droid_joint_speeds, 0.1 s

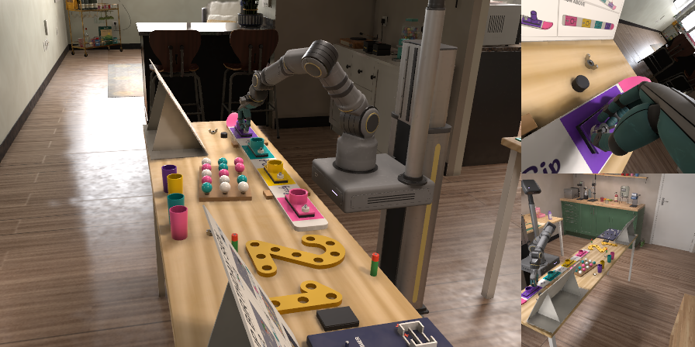R joints -25 38 -82 117 46 29 -4, 357 -329 48, 0 3 -100, 27 -96 -3, 16, tips 12 25 104, 18 53 106, 3 55 105. Torso joints 429. Base. Camera 800 1472 589, -25 -90 -36, -96 26 2

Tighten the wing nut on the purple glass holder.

[0.20, 1.02, -0.22, -0.61, -0.21, 1.15, 1.82, 0.96, 0.000, 0.000, 0.000, 0.000, 0.000, 0.000, 0.000, 0.000, 0.000, 0.001, 0.000, 0.000, 0.00]
